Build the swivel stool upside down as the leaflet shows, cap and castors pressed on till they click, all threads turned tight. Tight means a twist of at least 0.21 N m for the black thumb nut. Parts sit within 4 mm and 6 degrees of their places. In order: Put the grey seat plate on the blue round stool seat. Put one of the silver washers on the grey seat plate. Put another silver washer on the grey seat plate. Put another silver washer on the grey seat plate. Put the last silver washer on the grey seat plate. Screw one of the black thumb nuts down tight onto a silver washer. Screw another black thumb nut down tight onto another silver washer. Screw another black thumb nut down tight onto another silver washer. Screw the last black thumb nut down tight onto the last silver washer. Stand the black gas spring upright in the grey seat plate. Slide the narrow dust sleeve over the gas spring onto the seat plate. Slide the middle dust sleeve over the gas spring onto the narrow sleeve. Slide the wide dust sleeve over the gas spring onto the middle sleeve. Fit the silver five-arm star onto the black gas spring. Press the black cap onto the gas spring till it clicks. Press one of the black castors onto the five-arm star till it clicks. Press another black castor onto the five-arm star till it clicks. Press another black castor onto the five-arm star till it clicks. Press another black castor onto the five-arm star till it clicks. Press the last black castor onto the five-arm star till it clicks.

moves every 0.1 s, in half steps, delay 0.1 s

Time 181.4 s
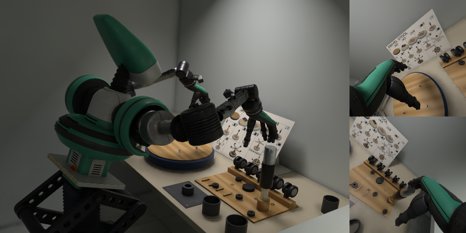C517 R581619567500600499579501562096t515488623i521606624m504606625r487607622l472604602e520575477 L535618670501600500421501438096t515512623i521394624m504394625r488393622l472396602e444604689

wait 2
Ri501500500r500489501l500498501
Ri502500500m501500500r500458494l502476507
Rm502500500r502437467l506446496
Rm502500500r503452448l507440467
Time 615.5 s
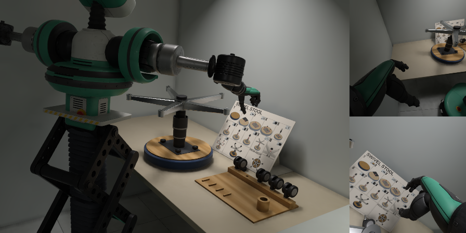C517 R591614659529593524571462559061t515509624i524585625m506585625r490540566l479539560e547552553 L355598739533588466428500430093t515507624i524399625m506399625r490460566l479461559e314542659

R475604447500502500500
R480610459498506500500
R482616471498508500500
R488620493500510502500
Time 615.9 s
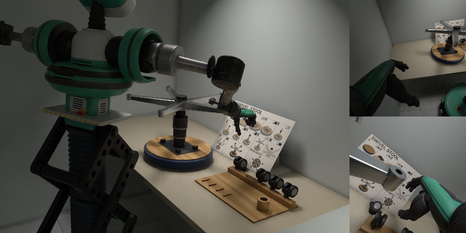C517 R586637649530593523573463557064t515507624i524586625m506586625r490540566l479539560e546554551 L355598739533588466428500430093t515507624i524399625m506399625r490460566l479461559e314542659

R494616508500514500500
R497606516500512500500e503560568
R499588516500510500500
R501560514
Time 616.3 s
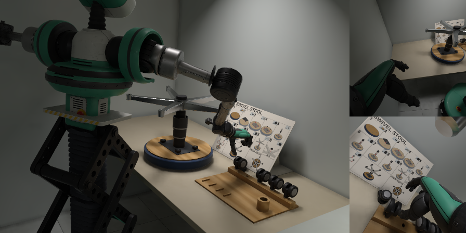C517 R585660650531593521577463551064t515507624i524586625m506586625r490540566l479539560e547566562 L355598739533588466428500430093t515507624i524399625m506399625r490460566l479461559e314542659

R498540506498504500500
R500518502
hold
hold
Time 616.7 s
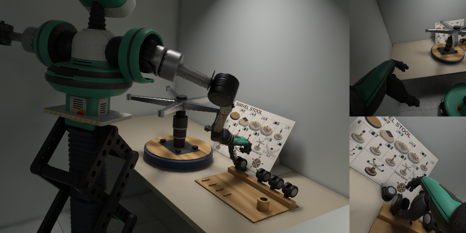C517 R585668652531593520579463549064t515507624i524586625m506586625r490540566l479539560e546572569 L355598739533588466428500430093t515507624i524399625m506399625r490460566l479461559e314542659

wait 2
R502514500500498500500
R502530500
R500538500500498500500
R500534500
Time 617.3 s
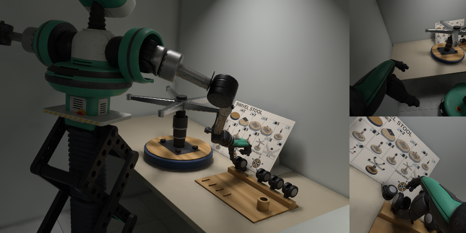C517 R585671652531593520578463550064t515507624i524586625m506586625r490540566l479539560e546574570 L355598739533588466428500430093t515507624i524399625m506399625r490460566l479461559e314542659

R500520500
R500506500
hold
hold
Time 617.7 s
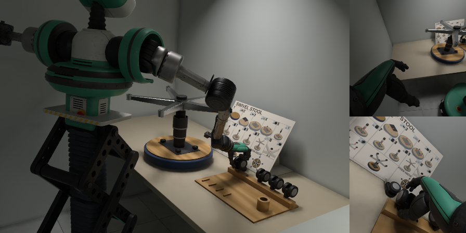C517 R585675652531593520578463550064t515507624i524586625m506586625r490540566l479539560e545577572 L355598739533588466428500430093t515507624i524399625m506399625r490460566l479461559e314542659

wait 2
Rt500504500i500497500m500497500
Rt500510500i500492500m500492500
Rt500513500i500488500m500488500
Rt500502500i500488500m500488500
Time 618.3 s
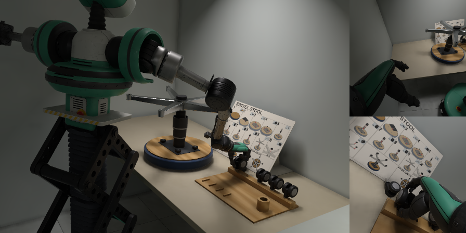C517 R585675652531593520578463550054t515512624i524581625m506580626r490540566l479539560e545577572 L355598739533588466428500430093t515507624i524399625m506399625r490460566l479461559e314542659

Ri500498500m500499500
Rt501521497i499493499m500492497r500500499l500501499
R498502500t503542489i498485496m500485494r500500497l501500497
Rt505553480i497476494m499476491l501500497
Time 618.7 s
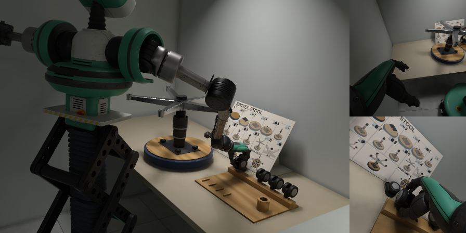C517 R585675652531593520578463550049t515513624i524577626m506577625r490540565l479539559e545577572 L355598739533588466428500430093t515507624i524399625m506399625r490460566l479461559e314542659

Rt506550481m499476491r500500497l501500497
Rt506552479i498474493m499473490r500500497l501500497
hold
Rr500500497l500500498
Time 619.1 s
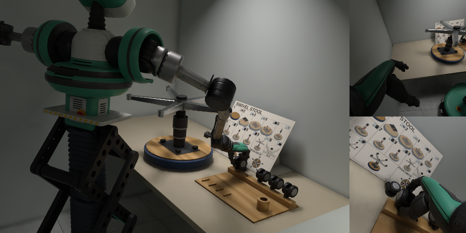C517 R584675651531593520578463550046t514515624i523575625m507577625r490540561l479539555e545577572 L355598739533588466428500430093t515507624i524399625m506399625r490460566l479461559e314542659

hold
R502500500t507552478r500501497l500501498
R502488500
R502474502
R502462502r500501499l500501499
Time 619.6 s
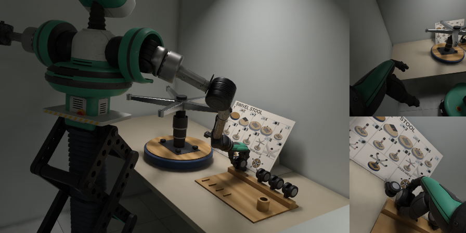C517 R585675651531593520578463550046t515515624i523575625m508577625r490540558l479540552e545576571 L355598739533588466428500430093t515507624i524399625m506399625r490460566l479461559e314542659

R502456502
R504444502i500485495m497470488r500501499l500501499
R504430502
R508406502
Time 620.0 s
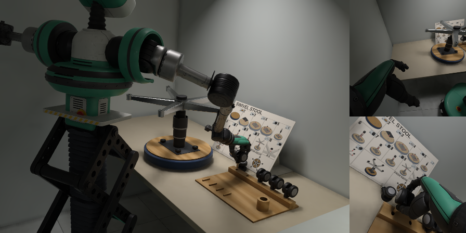C517 R585666652531593520578463550041t516517624i522568624m508578625r490541557l478541551e546571567 L355598739533588466428500430093t515507624i524399625m506399625r490460566l479461559e314542659

R510384501500498500500r499502499l500501500
R512372501
R512370501
R512370505
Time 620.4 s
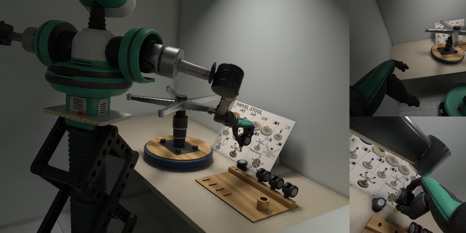C517 R587643652531593520578463551041t517518624i522568624m508578625r490543556l478542551e547560558 L355598739533588465428500430093t515507624i524399625m506399625r490460566l479461559e314542659

R511372511
R511374523
R512378539
R509390560t503549479
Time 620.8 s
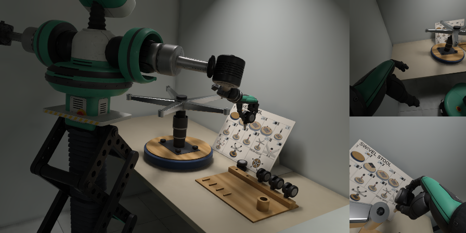C517 R590616654531593520578463550041t517518624i522568624m508578625r490543556l478542551e546552551 L355598739533588466428500430093t515507624i524399625m506399625r490460566l479461559e314542659

R508402580502500500500e517502555
R507420598e520504583
R506438612e519504605
R502460620e512512618
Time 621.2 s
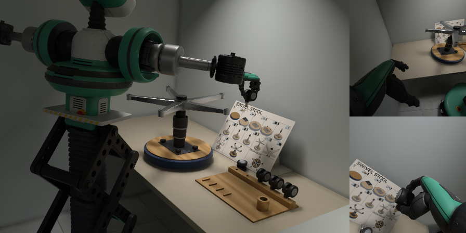C517 R592595670531593520578463550041t516518624i522568624m508578625r490543556l478542551e549552562 L355598739533588466428500430093t515507624i524399625m506399625r490460566l479461559e314542659

R500472626500502498500e500514626
R499482628502502498500e489510631
R497488628e477506631
R493490629502502498500i500486496e463502632
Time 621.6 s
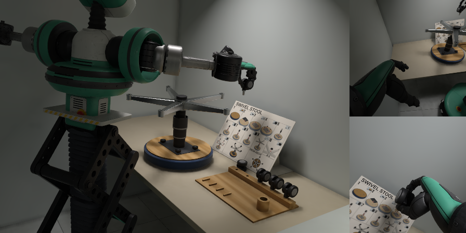C517 R592589696531593520578463550041t516518624i522568624m508578625r490543556l478542551e550554588 L355598739533588466428500430093t515507624i524399625m506399625r490460566l479461559e314542659

R484494627e449498635
R470500624
R454508613502502498500
R432516580
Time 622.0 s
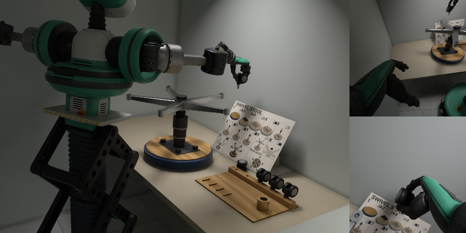C517 R588587723532593519579463549041t516518624i523568624m508578625r490543556l478542551e539553616 L355598739533588466428500430093t515507624i524399625m506399625r490460566l479461559e314542659

R422524542
R441530515
R466526506
R486516501
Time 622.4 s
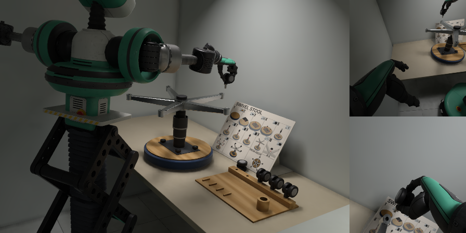C517 R574591734533592520579462548041t516518624i523568624m508578625r490543556l478542551e531556626 L355598739533588465428500430093t515507624i524399625m506399625r490460566l479461559e314542659

hold
R500500500
hold
hold
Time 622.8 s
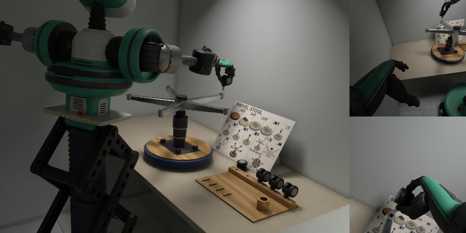C517 R573593734533592520579461548041t516518624i523568624m508578625r490543556l478542551e530557626 L355598739533588465428500430093t515507624i524399625m506399625r490460566l479461559e314542659

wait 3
R500498498
Rt503549479i501487496m497469487
hold
R500500498
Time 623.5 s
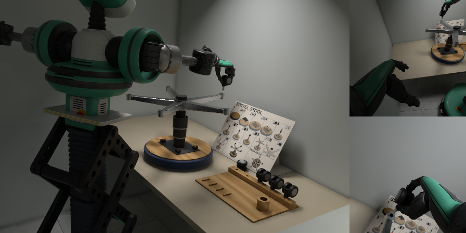C517 R573593734533592520579461548041t516518624i523568624m508578625r490543556l478542551e530557626 L355598739533588465428500430093t515507624i524399625m506399625r490460566l479461559e314542659

hold
hold
hold
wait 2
R498502496504500502500
